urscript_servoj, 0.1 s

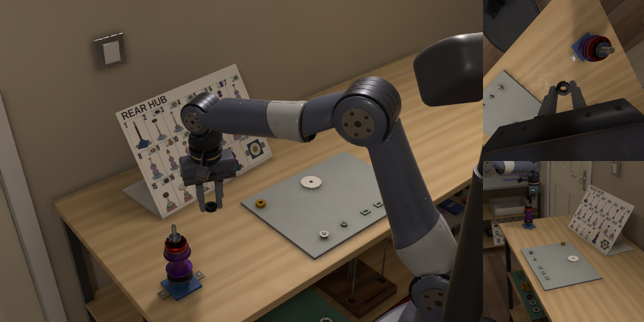R joints -26 33 64 0 82 -133, 515 218 182, 0 0 -100, 37 93 0, 27. Torso joints 426. Base. Camera -348 741 938, 69 -49 -54, -60 -80 -4
servoj([-0.4452, 0.5831, 1.1229, -0.0008, 1.4376, -2.3187])
rq_move(193)
set_torso([0.426])
set_base([0.000, 0.000, 0.0000])

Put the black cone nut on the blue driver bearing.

servoj([-0.5265, 0.6300, 0.9893, 0.0055, 1.5241, -2.4196])
rq_move(254)
